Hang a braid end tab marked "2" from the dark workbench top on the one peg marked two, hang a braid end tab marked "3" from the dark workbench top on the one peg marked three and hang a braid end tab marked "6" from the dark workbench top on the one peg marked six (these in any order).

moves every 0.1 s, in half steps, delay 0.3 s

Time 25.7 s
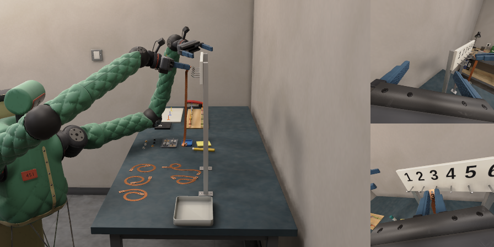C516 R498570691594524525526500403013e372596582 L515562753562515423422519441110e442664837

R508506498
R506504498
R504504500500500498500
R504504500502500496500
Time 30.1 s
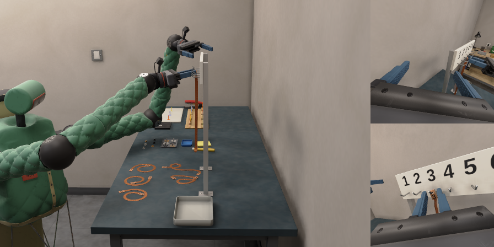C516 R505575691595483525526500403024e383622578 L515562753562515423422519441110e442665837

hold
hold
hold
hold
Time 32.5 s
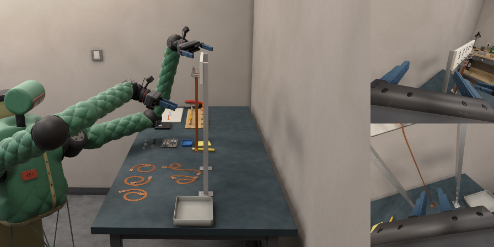C516 R484615686591536482481500402027e378606582 L516562753562515423422519441110e442665837

R492582506510530524500
R490584508512530526500
R490584510514530524500e536534548
R490582508514528524500e522506548
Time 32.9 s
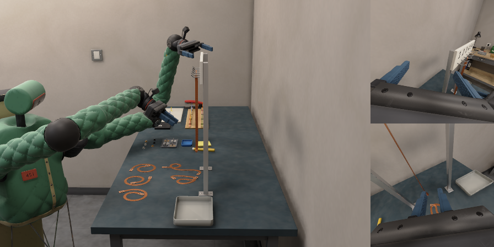C516 R483633687578553467461500408027e385610590 L516562753562515423422519441110e442664837

R488584508516528524500e512486548
R488584508518528522500e518506542
R490590510518528520500e530544532
R492598510518528520500e530548530
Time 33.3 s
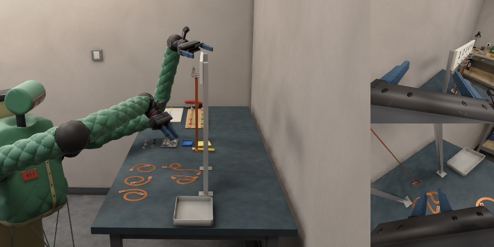C516 R481651689559569458442500418027e391615599 L516562753562515423422519441110e442664837

R492598510516524516500e524534530
R492590508514522512500e522540522
R492582506510518508500
R494568502506512504500
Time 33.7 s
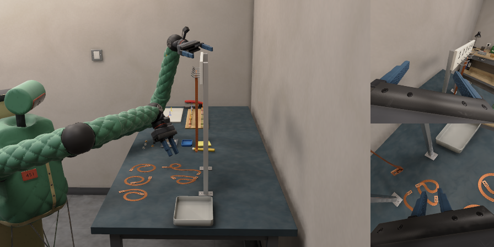C516 R480669691542580457429500430027e394618604 L516562753562515423422519441110e442664837

R496550500502508502500
R496538498
R496518500500502500500
hold
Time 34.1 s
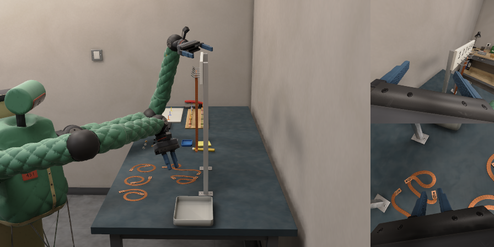C516 R479688692531586459420500440027e397625606 L516562753562515423422519441110e442664837

R498496500
hold
R498500500
R498508500
R498516500500502500500
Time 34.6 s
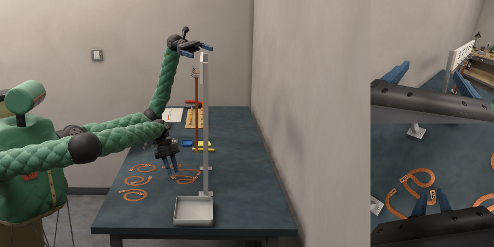C516 R479692692530586458419500442027e398628607 L515562753562515423422519441110e442664837

R498520500
R498518500
R498512500
R498506500
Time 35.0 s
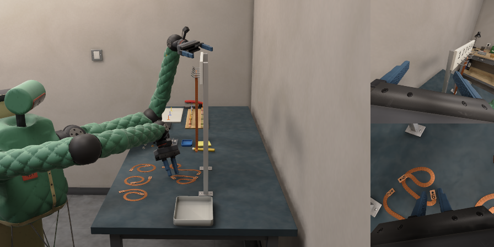C516 R479694692530586458419500442027e399629607 L515562753562515423422519441110e442664837

hold
hold
R498498500500500498473
hold
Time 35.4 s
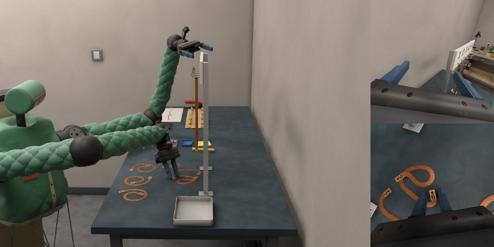C516 R479698692529586458418500442027e399631607 L515562753562515423422519441110e442664837

hold
R498498500
hold
hold
R496480502
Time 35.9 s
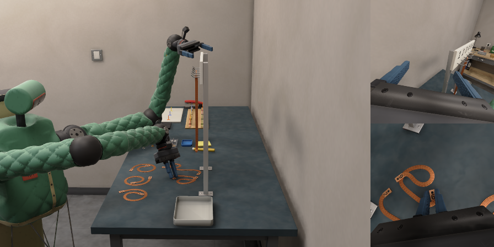C516 R479698692530585458418500442013e399631607 L515562753562515423422519441110e442664837

R494460504502498500500
R492434506500494500500
R492414504498490500500
R494396500496486498500
R496388492496480496500
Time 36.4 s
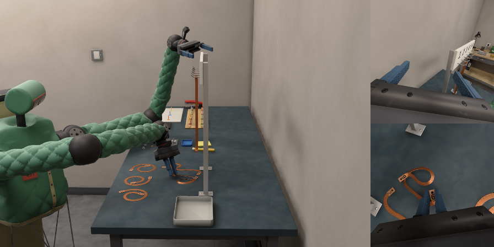C516 R479693693530586459419500442013e399630607 L516562753562515423422519441110e442664837

R496382482496474494500
R498384476494470492500
R500382468492468492500
R502388468492466490500
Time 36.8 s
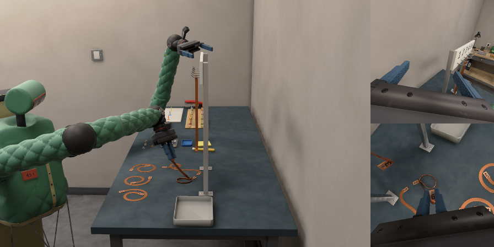C516 R478672692537584460426500432013e395619605 L515562753562515423422519441110e442664837

R504388464492464488500
R504390462492464486500
R502392460492466484500
R502394462492468482500
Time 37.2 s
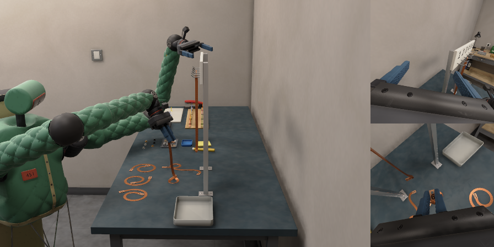C516 R479649686551579467445500417013e387607597 L515562753562515423422519441110e442664837

R504392460492468478500
R504394460492468476500
R502396458494470474500
R502400460496472474500
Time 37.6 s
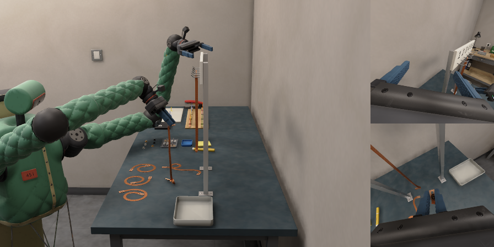C516 R480629679565572475464500407013e377600586 L515562753562515423422519441110e442664837

R504398458496472472500
R504402460496474470500
R510400460498476466500e472516454
R514400462500476466500e478520460
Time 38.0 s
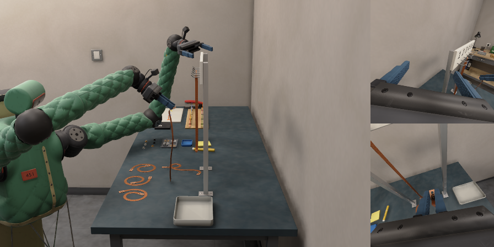C516 R481606670582557490487500401013e367598574 L515562753562515423422519441110e442665837

R522404466502480470500e492524472
R532410470502482472500e504524484
R540426480502488476500
R542440486502492480500
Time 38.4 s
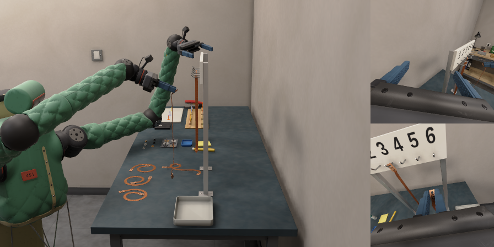C516 R484586662593537504505500400013e360599563 L515562753562515423422519441110e442665837

R538458496502496486500
R530470496502500490500
R514482500
R502490498500500496500
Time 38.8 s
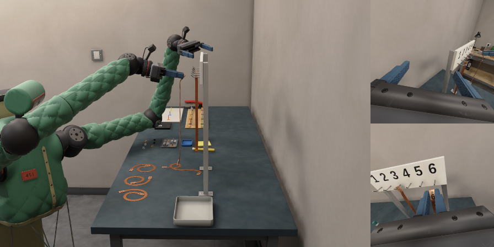C516 R493572658597523512513500401013e361602562 L516562753562515423422519441110e442665837

hold
hold
hold
R496498502
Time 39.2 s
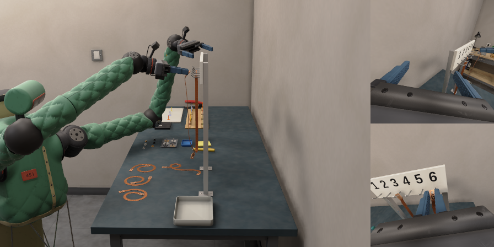C516 R497569658597519512513500401013e363603563 L515562753562515423422519441110e442665837

hold
hold
hold
hold
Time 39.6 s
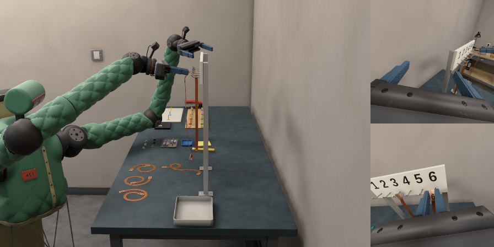C516 R497570658597519512513500401013e363603563 L516562753562515423422519441110e442665837

R502502498500498500500
R510508498
R512510498500498500500
R508506500
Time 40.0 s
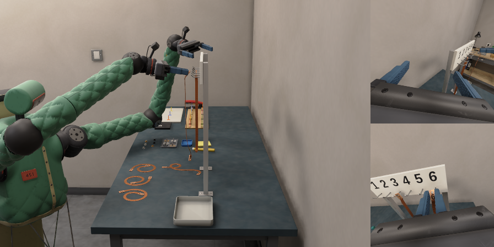C516 R497570658597519513513500401013e363603563 L515562753562515423422519441110e442665837

R504504500500500498500
R504506500502500494500
R504506500502500490500
R506506498502500488500
